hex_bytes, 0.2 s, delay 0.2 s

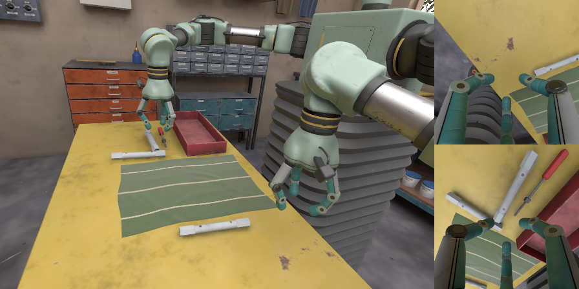R -166 279 716, 0 100 0, 92 0 40, 50, tips 0 -33 146, 29 17 147, -29 17 146. L 178 277 365, 0 100 0, -94 0 -35, 50, tips 0 33 147, 28 -17 147, -28 -16 147. Base. Camera 373, 4 42 91, 100 -8 0

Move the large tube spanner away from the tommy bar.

8447EF87E800800800A53800800800800800800800800800800800800800800800A63800800800800800800800800800800800800
